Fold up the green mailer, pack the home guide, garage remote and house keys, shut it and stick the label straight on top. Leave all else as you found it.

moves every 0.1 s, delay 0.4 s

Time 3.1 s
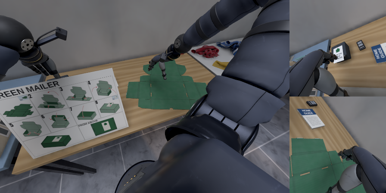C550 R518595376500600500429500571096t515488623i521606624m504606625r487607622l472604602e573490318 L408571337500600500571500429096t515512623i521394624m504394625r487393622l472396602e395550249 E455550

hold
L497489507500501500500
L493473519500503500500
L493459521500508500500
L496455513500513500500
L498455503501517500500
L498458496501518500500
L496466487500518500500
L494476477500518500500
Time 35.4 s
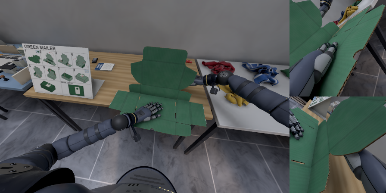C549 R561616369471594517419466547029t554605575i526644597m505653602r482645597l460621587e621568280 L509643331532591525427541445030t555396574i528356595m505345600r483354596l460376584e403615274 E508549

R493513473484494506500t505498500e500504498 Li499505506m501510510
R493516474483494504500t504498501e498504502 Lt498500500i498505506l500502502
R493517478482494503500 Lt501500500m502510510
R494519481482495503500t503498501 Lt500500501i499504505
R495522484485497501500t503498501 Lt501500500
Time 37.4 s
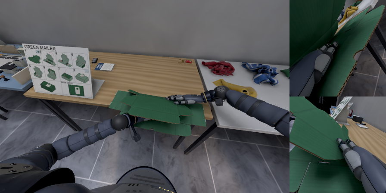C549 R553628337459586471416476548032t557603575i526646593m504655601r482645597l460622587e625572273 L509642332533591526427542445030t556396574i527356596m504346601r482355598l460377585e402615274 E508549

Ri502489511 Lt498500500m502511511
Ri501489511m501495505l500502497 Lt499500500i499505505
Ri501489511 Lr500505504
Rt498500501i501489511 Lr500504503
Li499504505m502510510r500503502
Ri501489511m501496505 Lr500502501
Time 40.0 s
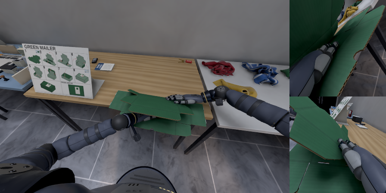C549 R553628337458586471416475549029t555604574i527644596m505653602r482645597l461622587e625572273 L509643331533591525427541445030t557396574i527356596m504346601r482354596l460377585e403615274 E508549

R500507497 Lr501502503
R502499500502499496500t502499500m500499501
R505491505506500497500i500485514m500498502 Li498507508r500502502
R507485510511501496500i500484514m500499500 Lt501500500m502514513r500502502
R508484515515503495500t499500500i501488510m500501499
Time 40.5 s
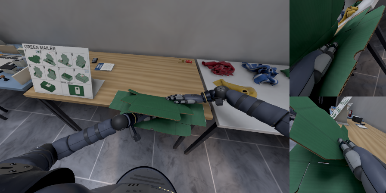C549 R553628337458586471416475549029t555604574i527644596m505653603r482645597l461622586e625572273 L509642332533591525428542445030t556396574i527356597m504346601r482355597l460377585e403615274 E508549

R508484521517504496500i500492506m500502498e506489494 Li498506506r500502502
R507485525517504496500m500502498 Li498506506r500501501
R507487527517505495500i500505496l500501499 Lm502513513
R507489530515505494500t501500500i500510492 Li499507506r500501500
R508493536511504495500i500511491l499501498 Lt499500500r500501500
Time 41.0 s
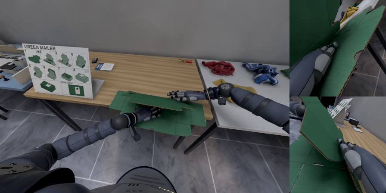C549 R555622341461591485417472548022t557603574i526630609m504651604r482645597l461622586e628569270 L509642332533591526428542445029t557396574i527357597m505347602r482355598l460377585e402615274 E508549

R509497542507503496500i500509492l499502497 Lm502513512r500501499
R508505545504505498500i500507494e483504524 Lr500501499
R509511541501506500500t499500500i500505495l500501498e482506523 Lr500500498
R518510519499504498500e493502509 Li498506506m502512512r500499497
R528503496498501496500e507495492 L498510499r500498496
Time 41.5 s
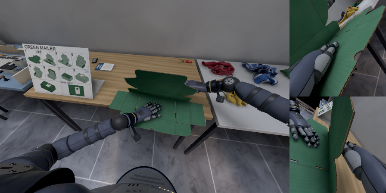C549 R559615357469594514418466546026t556604574i526636604m504653602r482645597l460623586e627567272 L509642332533591526428542445029t556396574i527357597m504347603r482356598l460377585e402615274 E508549

R535499483497499494500e514490484 L498495498m501512512r500498495
R534499480496498494500t499500500e514489483 L497480500495501506500m501511511r500497494
R533499481496498494500t501500500 L492473507495507508500m501512510r500497495
R532500482496498494500 L486472513495512510500i501496497m500507506r500501501
R531508482496497494500 L482472515495515511500i502494494m499495495r500502504
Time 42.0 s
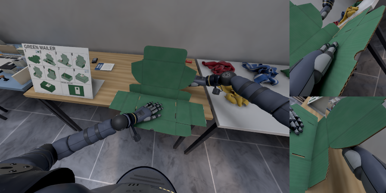C549 R568618370474595517420469551029t555604574i527643597m504653602r482645597l461621587e623568278 L509642331533591526428542445029t556396574i527357597m505347603r483355598l460377585e403615273 E508549

R528516481496497494500 L482473515495515511500m499490491
R528520481496497493500 L482474516495515511500i501497497r500501502
R525519483496497493500 L483474515495515510500m499492492
R516512490497498496500 L485475514495516510500
R505505496 L487476514496516509500
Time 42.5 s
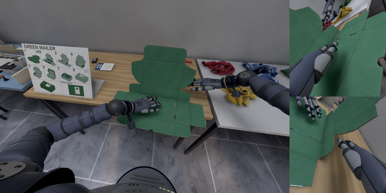C549 R586619360484598510415481549029t556604574i527643597m504653602r482645597l461621588e629563270 L504630335522596515415527454022t556396574i526359600m505359614r483354595l460377585e398601289 E508549

L493480513497517507500
L499483512497517506500
L506488511498518504500
L512491510499518502500
L516495509500518501500
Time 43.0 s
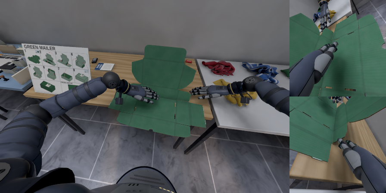C549 R596626353492600504412491546029t556604574i527643597m504653602r482645597l461621588e630564266 L494616342506600503402507479030t556396574i527356597m504347602r483355597l460377585e398585302 E508549

L517496509501517500500
L511498505500511500500
L504499502500504500500
L500500500
hold
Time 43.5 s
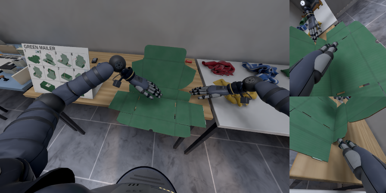C549 R596626353492600504412491546029t556604574i527643597m504653602r482645597l461621588e630564266 L498610348500600500401500512030t556396574i527356597m504347602r483355597l460377585e410581312 E508549

hold
Lt510507504i499505505m500502502r500501501
Lt523532520i497514513m500510509r501506506l501501502
Lt515562538i495529523m500526518r502515513l503505506
Lt481586546i495531521m500538519r503523517l507511512
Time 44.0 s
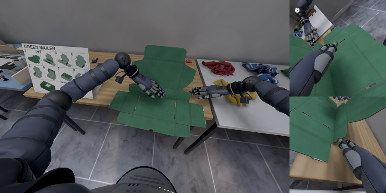C549 R596626353492600504412491546029t556604574i527643597m504653602r482645597l461621588e630564266 L501609349500600500402500522030t556396574i527356597m504346602r483355597l460377585e415580315 E508549

Lt446585533i497521513m500534513r504531518l509512512
Lt449559514i499513506m500521506r503522512l508513511
Lt465530500m500510502r502514506
Lt486514497r501506502l503506504
Lt491506498
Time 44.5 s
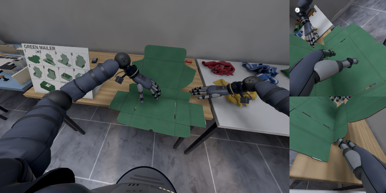C549 R596626353492600504412491546029t556604574i527643597m504653602r482645597l461621588e630564266 L500609349500600500402500522069t565466618i522386621m504378622r485373612l465384593e415580315 E508549

Lr500501500
hold
hold
L505512499501500499500
L511525499503500498500
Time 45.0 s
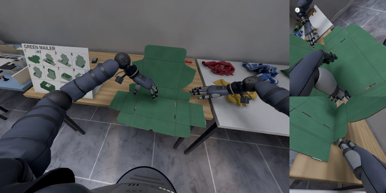C549 R596626353492600504412491546029t556604574i527643597m504653602r482645597l461621588e630564266 L500610349500600500402500522096t517512623i521394624m504394625r488393622l472396602e415580315 E508549

L513531499503501498500
L512529500503501498500
L507524500
R497500500 L503519500
R484503500e499497503 L500516500
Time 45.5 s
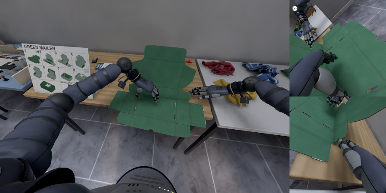C549 R596626353492600504412491546029t556604574i527643597m504653602r482645597l461621588e630564266 L504616349502600502402502522096t515512623i521394624m504394625r488393621l472396602e415583314 E508549

R472505499 L499515500
R476504488500496499500 L498513500
R487503477500491500500 L498513500t501498501
R489502472500486500500i501500500 Lm500499501
R483501472500485500500
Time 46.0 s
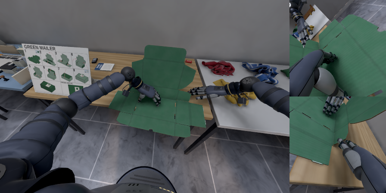C549 R591627353492600504412491546029t556604574i526643597m504653602r482645597l461621588e630564267 L506626350504600505403503522096t515514622i521394624m504394625r488393621l472396602e417589312 E508549

R477499473499492498500 Lt501497501
R475497475498501497500 Lt502496501
R471497480498507496500i502500500e505488492 Lm500498501
R469500485498510495500 Lt502496502
R470501490498513496500i500501500 Lt502495502
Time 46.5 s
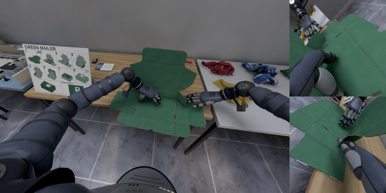C549 R582628340492600503405492529029t556604574i525643597m504653602r482645597l461621588e632564263 L507626350505600505403504522096t514514622i521394624m504394625r488393621l472396602e417589312 E508549

R473503493498516498500
R474504495499518500500i499500500m501501499 L499513500t502495502
R474504497500518500500
R473503500500518500500
R472502504499518501500 Lt503495502
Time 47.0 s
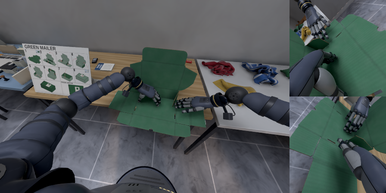C549 R567627330501600501411500545029t556604574i527644597m504653602r482645597l461621588e634559260 L507626350505600505403503522096t514514622i521394624m504394625r488393621l472396602e417589312 E508549

R471501508499518501500 Lt503494502m500498501
R470500513500517500500
R470501518500515500500
R474501521500513500500r500501500e481507529
R485501515500508500500 Lt503494502
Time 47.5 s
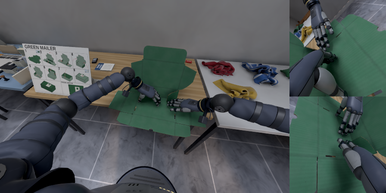C549 R553628329500600500430500572029t556604574i527643597m505653602r482645597l461621588e632560265 L507626350505600506403503522096t515513623i521394624m504394625r488393621l472396602e417589312 E508549

R495501507 Lm499498501
Lt503494502
hold
Ri501500499
hold
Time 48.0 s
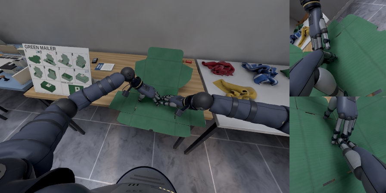C549 R541628336500600500447500585029t556604574i526643597m505654602r483645597l461621588e624564278 L507626350505600506403503522096t515513623i521394624m504393625r488394622l472396602e418589312 E508549

hold
R502501500500499500500i502501500 Lm500498500
R513501492500494500500i502501499
R524501484500489500500i502500501 Lt503493502r499499500
R530501484499486500500i501499500
R530501489499484500500i499500500r499500500
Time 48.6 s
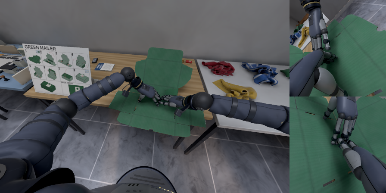C549 R541628336500600500447500585029t556604574i526643597m505654602r483645597l461621588e623565278 L506626350505600506403504523096t515513623i521394624m504393626r488394621l472396602e417589312 E508549

R529501495499484500500i499501499
R527501498499484500500i499501498
R526500502499483500500i500502497r500499500 Lr501501500
R526499505500483500500i500501498 Lt504493502m500499501
R526498507500483501500i500500499
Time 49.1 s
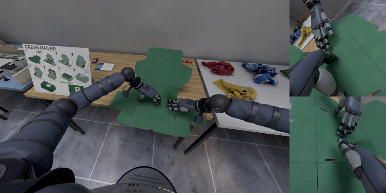C549 R553628329501600500429500571029t556604574i527642599m505654602r482646597l461621587e631560267 L506626350504600506403503523096t515513623i521394624m504393625r487392621l472396602e417589312 E508549

R526499508500483501500 Lt504492502
R529499512501484503500i500499501
R531501513501486504500e499503502
R521501509501491503500
hold
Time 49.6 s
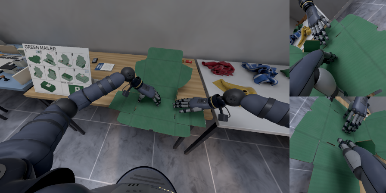C549 R567627330500600500411499546030t556604574i527644596m505654602r482644597l461621587e634558260 L506626350504600506403503523096t515513623i521394624m504393625r488393621l472396602e417589312 E508549

R500501502 Lt503491502
Lm499499500
Lt503492502
Lt503493502
R501502502 Lt503495501m499500501
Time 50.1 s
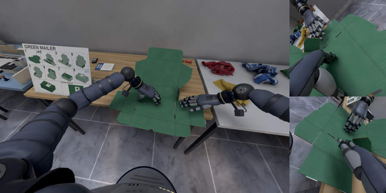C549 R577626334495600502405495531029t556604574i527643597m505654602r482645597l461622587e634559260 L506626350505600506403503523096t515513622i521394624m504393625r488393621l472396602e417589312 E508549

R501503503
Lt503495501
hold
Lm499501501
hold
hold
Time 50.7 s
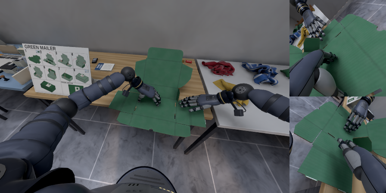C549 R577627335495600502405495531029t556604574i527643597m505654602r482645597l461622587e634559260 L506626350504600506403503523096t515513622i521394624m504393625r488393621l472396602e418589313 E508549

hold
Lm499502502
hold
Re500509497
Re499516497
Re499518495
Re498519496 Lm500502501
Re498519495
Re497520496
Re496520496
Re495521496
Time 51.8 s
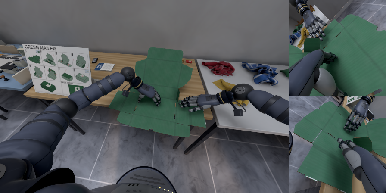C549 R577627335495600502405495531029t556604574i527643597m505654602r482645597l461622587e634565259 L506626350505600506403503523096t515513622i521394624m504393626r488393621l472396602e418589312 E508549

Re494521497
Re493522497
Re492523498 Lm499503501
Re490524498
R500501502e488525499 Lt502495501
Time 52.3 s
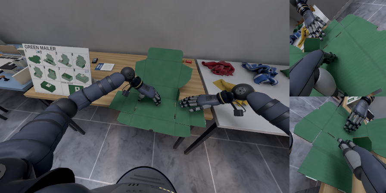C549 R577627335495600502405495531029t556604574i527643597m505654602r482645597l461622587e632576257 L506626350504600506403503523096t515513622i521394624m504393625r488393621l472396602e418589312 E508549

Re487525500
Re485526500
Re482527501 Lm500503501
R503500502499499499500e482523503
R513496504499496497500e491508508
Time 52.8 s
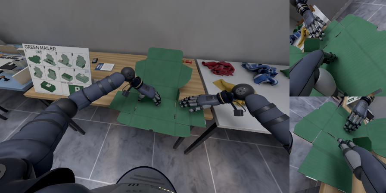C549 R577627335495600502405495531029t556604574i527643597m505654602r482645597l461622587e627588256 L506626350504600506403503523096t515513622i521394624m504393625r488393621l472396602e418589312 E508549

R521493511499494495500
R518495525499495496500
R510499537
R506500543499498500500
R504500543
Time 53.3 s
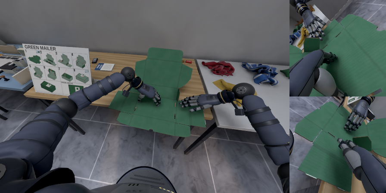C549 R579626335497600501404497529029t556604574i527643597m505654602r482645597l461622587e620599257 L506626350504600506403503523096t515513622i521394624m504393625r488393621l472396602e418589312 E508549

R498500541500499500500
R489501536501499499500
R475501526 Lm500504502
R468501514
R477499500500500500500
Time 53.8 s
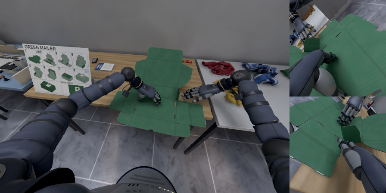C549 R585624352500600500403500523029t556604574i527643597m505654602r482645597l461622587e613593275 L506626350504600506403503523096t515513622i521394624m504393625r488393621l472396602e418589312 E508549

R485500490i501503497
R491500486i502505495 Lt499495500m501500501
R495500487i503507494 Lm501499501
R509502494499500499500i505508493 L499514499t498494501m501498501
R524503500499502499500i505508492 Lm501498501
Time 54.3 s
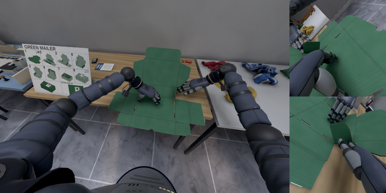C549 R575623363500600500403500523026t556604574i525637603m504653603r482645597l461622587e604591285 L506626350505600506403503522096t518513622i521394624m503397626r488393621l472396602e417589312 E508549

R535502496500504499500i504507491 Lm501498501
R534503486500506500500i500502498 Lt498494501m501497500
R519505468501508503500i499500500 Lt498494501m502497500
R503507454502508505500i498498503 Lm502497500
R497507446503508507500 L500514499m502497501
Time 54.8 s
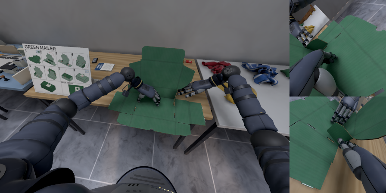C549 R579623358500600500403500524029t556604574i527643598m505654602r482645597l461622587e608593280 L506626350505600505402503522096t517513622i521394624m503396626r488393621l472396602e417589312 E508549

R496507446503509507500 Lm502497501
R495507446502509507500 Lm502496501
R494507447502508507500 Lt497495501
R495507450502508507500i500500499e514484432
R494507452502507506500e506486436 L500514499499501501500m502495500
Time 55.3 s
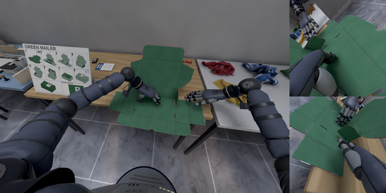C549 R586625340494600504407493537030t556604574i527644596m505654602r482645597l460622587e620598257 L506626350504600506402503522096t517512622i521394624m504395625r488393621l472396602e417589312 E508549

R492508451502507506500i500499500e487504437
R489510449502508506500l499502497e469520434
R484511450502508505500e461518434 Lm502494500
R478512452501508504500i500501500
R473512454501508503500i500501500l500502497 Lt497495501
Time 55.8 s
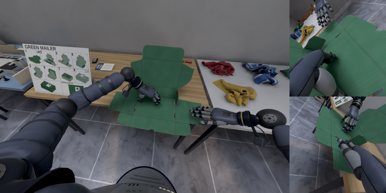C549 R583627312484598512416480550030t556604574i527644597m505654601r482645597l460622587e628595221 L506626350504600506402503521096t517512622i521394624m504395626r488393621l472396602e417589312 E508549

R470512456501508503500 Lt496495501m501495499
R469512457502507503500
R469513458502507503500e435486447
R465517468501506503500e427495461 Lm501497500
R460522481501505502500e435499477
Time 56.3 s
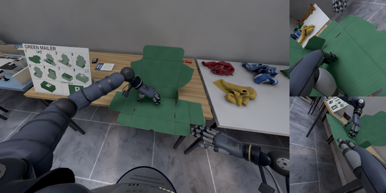C549 R573631286478595520426470560030t556604574i527644596m505654601r482645597l460622587e608601186 L506626350504600506402503521096t516512622i521394624m505393626r488393621l472396602e417589312 E508549

R456527497501503502500e454506492 Lm501498501
R456530508e474512504
R457528518e492520513 Lm501499501
R459524524499501501500e503524519 Lm500499501
R464514533499501500500e507533530 Lt496494501m500500501
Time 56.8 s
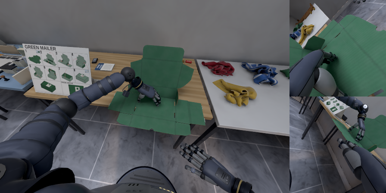C549 R555639267476593527436464568030t556604574i527644597m505654601r482645597l461622587e574597163 L506626350503600506402502521096t516512622i521394624m504392625r488393621l472396602e418589313 E508549

R469504543e507540541
R474497549499500499500e507543552
R477495550498500499500e507539557 Lm500501501
R485496535e506525541
R494498515
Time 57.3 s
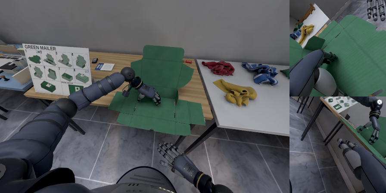C549 R532652276476593527438464569030t556604574i527644597m505654601r482645597l461622587e568608171 L506626350504600506402502521096t516512622i521394624m504392625r488393621l472396602e417589313 E508549

R500500503r501501500
Lm500502501
Rr501500501 Lt496494501
Rr500499501l500501499
Rl499501498 Lm501503501
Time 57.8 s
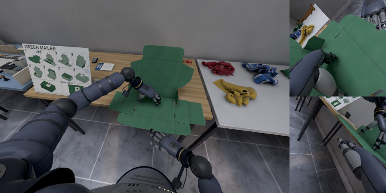C549 R522650294477594525437466570030t556604574i527644597m505654601r482645597l461622587e570624192 L506626350504600506402503521096t516512622i521394624m504392625r488393621l472396602e417589312 E508549

Rl499501497
hold
hold
Rl500502497 Lm500504501
hold
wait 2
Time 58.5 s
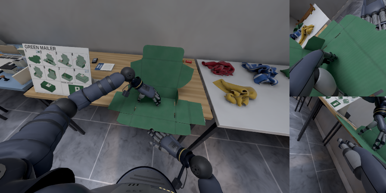C549 R522650294477594526437466570030t556604574i527644597m505654601r483645598l460621588e570624192 L506626350504600506402502521096t515513622i521394624m504392625r488393621l472396602e417589313 E508549

Lm501504501
Lt495493501
Lm501505502
hold
hold
hold
Lm501506502
hold
hold
hold
Lm501506502
hold
Lt495493501m501507502
hold
hold
hold
hold
hold
Lm501508502
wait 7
R501499501
R502489498500497500500
R504478497500494500500 Lm501509501
R506470501499493499500
R506467508499494499500
R506469516499495499500r499501498 Lm501509502
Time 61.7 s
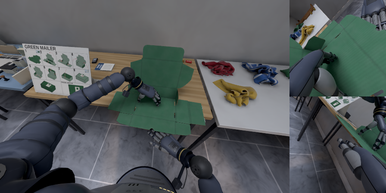C549 R522650294477594526437466570030t556604574i527644597m505654601r483645598l461621588e570624192 L506626350504600506402503521096t515513622i521394624m504393625r488393621l472396602e417589312 E508549

R507474523499496499500l499503495e507512543
R507478530499498499500r499502498e503512547 Lt495493501
R506483534499500498500l497507490e500510549
R505488533495504494500r500501499l495508489
R505494530491507491500l494507489 Lt498493501m503507502
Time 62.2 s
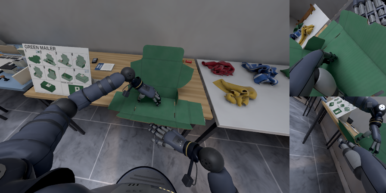C549 R525636295476595521429468563030t556604574i527644597m505654601r483644598l462618591e578627203 L506626350504600506402503521096t515513622i521394624m504393625r488393621l472396602e417589312 E508549

R504507526492507491500l494505490 Lt499494501
R503519520494505494500l495503492 Lt500494501m503505502
R502517511r497500500l498501496 Lt501494501
Rr496498503l501499502 Lm503504502
R501509505m499499501r495498503 Lt502495502
